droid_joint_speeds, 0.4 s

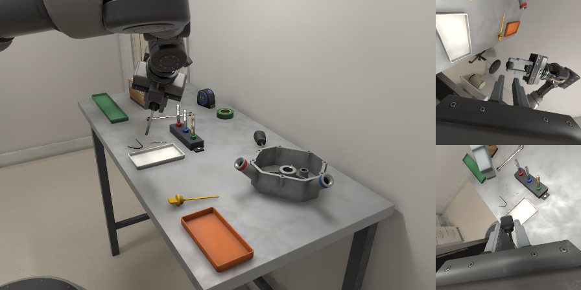R joints 108 48 -116 122 -36 11 -71, 467 -155 182, 5 61 -79, 85 -45 -29, 25. L joints 89 19 -103 80 -21 53 -11, 516 -54 218, -44 -82 -36, 9 -44 89, 18. Torso joints 716. Camera 181 -959 499, 45 77 -45, 87 -50 1

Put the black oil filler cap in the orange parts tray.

[0.10, 0.20, -0.07, 0.19, -0.11, -0.33, 0.52, 1.00, 0.04, 0.06, -0.02, -0.04, -0.02, 0.11, -0.03, 0.83, 0.002]
